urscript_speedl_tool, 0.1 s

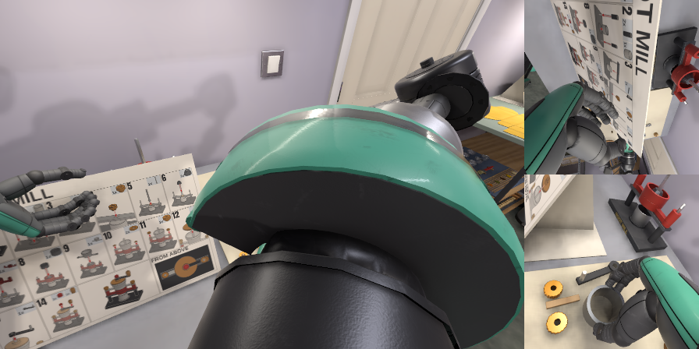R -35 511 482, -4 98 -21, -97 1 24, 52, tips 15 11 124, 24 78 125, 6 78 126, -10 42 56, -22 42 51. L -301 281 303, 53 17 83, 4 -98 18, 30, tips 15 -24 124, 21 -69 126, 4 -69 125, -12 -70 122, -28 -72 109. Base. Head -73 38. Camera 564, 3 62 78, 100 -4 0

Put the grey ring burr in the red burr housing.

speedl(in_tool([0.009, -0.003, -0.037, 0.00, 0.00, 0.00]), a=5) # right
rq_move(155) # right
set_thumb([0.000, 0.000, 0.000]) # right
set_index([0.000, 0.000, 0.000]) # right
set_middle([0.000, 0.000, 0.000]) # right
set_ring([0.000, 0.000, 0.000]) # right
set_little([0.000, 0.000, 0.000]) # right
speedl(in_tool([0.000, 0.000, 0.000, 0.00, 0.00, 0.00]), a=5) # left
rq_move(176) # left
set_thumb([0.000, 0.000, 0.000]) # left
set_index([0.000, 0.000, 0.000]) # left
set_middle([0.000, 0.000, 0.000]) # left
set_ring([0.000, 0.000, 0.000]) # left
set_little([0.000, 0.000, 0.000]) # left
set_base([0.000, 0.000, 0.00])
set_head([0.00, 0.00])
